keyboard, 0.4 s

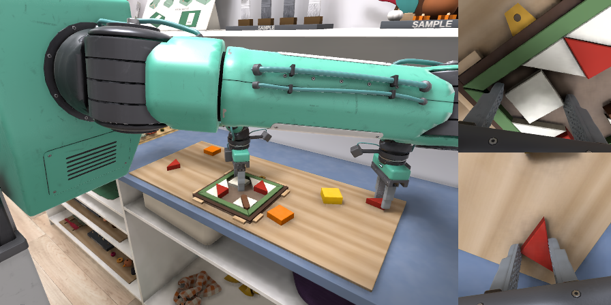R 419 452 667, 0 100 0, 5 0 100, 35. L 22 458 799, -1 100 1, 12 1 -99, 76. Base. Camera 484, -1 41 91, 100 2 0

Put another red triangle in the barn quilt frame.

R> d1 x9 L> a1 r8 w2 i6 j1
